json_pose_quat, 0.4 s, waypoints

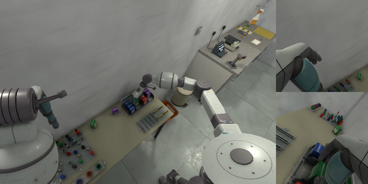R 782 -164 86, 1 3 -100, -2 100 3, 46, tips 22 24 153, 34 91 154, 9 90 154. L 681 423 686, 0 0 -100, -100 0 0, 119, tips 21 14 152, 30 -130 154, 6 -130 154. Base. Camera 280 344 1197, 41 -42 -81, -63 -77 8
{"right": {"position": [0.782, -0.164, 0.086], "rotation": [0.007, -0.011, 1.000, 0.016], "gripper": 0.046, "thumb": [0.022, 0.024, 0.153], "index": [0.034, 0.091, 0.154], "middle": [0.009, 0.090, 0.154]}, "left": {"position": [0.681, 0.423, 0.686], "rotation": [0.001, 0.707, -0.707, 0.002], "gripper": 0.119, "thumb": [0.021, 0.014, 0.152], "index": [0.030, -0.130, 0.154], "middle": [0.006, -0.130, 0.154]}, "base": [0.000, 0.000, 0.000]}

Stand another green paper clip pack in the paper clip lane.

{"right": {"position": [0.781, -0.164, 0.086], "gripper": 0.050, "thumb": [0.022, 0.021, 0.153], "index": [0.034, 0.092, 0.155], "middle": [0.009, 0.092, 0.154]}}
